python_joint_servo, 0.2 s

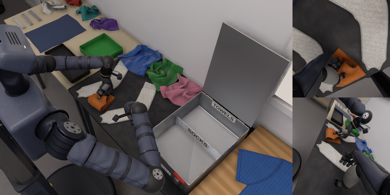R joints 43 52 -66 117 66 -53 -12, 423 -112 903, 0 0 -100, 36 93 0, 53, tips 15 13 124, 21 81 125, 4 81 125, -12 81 122, -27 82 109. L joints 41 28 -55 84 61 -103 48, 416 145 836, -82 -6 -57, -57 -4 82, 4, tips 16 -40 123, 22 -59 125, 4 -59 125, -13 -56 123, -29 -57 110. Torso joints 764. Base. Camera -26 -738 2062, 41 46 -79, 73 -68 -1
right.servo_j([0.757, 0.903, -1.148, 2.048, 1.152, -0.928, -0.201])
right.gripper.move(0.053)
right.move_thumb(0.015, 0.013, 0.124)
right.move_index(0.021, 0.081, 0.125)
right.move_middle(0.004, 0.081, 0.125)
right.move_ring(-0.012, 0.081, 0.122)
right.move_little(-0.027, 0.082, 0.109)
left.servo_j([0.710, 0.484, -0.960, 1.460, 1.059, -1.798, 0.829])
left.gripper.move(0.004)
left.move_thumb(0.016, -0.040, 0.123)
left.move_index(0.022, -0.059, 0.125)
left.move_middle(0.004, -0.059, 0.125)
left.move_ring(-0.013, -0.056, 0.123)
left.move_little(-0.029, -0.057, 0.110)
torso.move(0.764)
base.move(0.000, 0.000, 0.000)

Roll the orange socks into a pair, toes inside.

right.servo_j([0.757, 0.903, -1.148, 2.050, 1.151, -0.928, -0.200])
right.move_middle(0.004, 0.080, 0.125)
right.move_ring(-0.012, 0.081, 0.121)
left.servo_j([0.674, 0.541, -0.962, 1.612, 0.964, -1.724, 0.891])
left.gripper.move(0.046)
left.move_thumb(0.015, -0.013, 0.124)
left.move_index(0.021, -0.078, 0.125)
left.move_middle(0.004, -0.078, 0.125)
left.move_ring(-0.012, -0.078, 0.122)
left.move_little(-0.028, -0.080, 0.110)
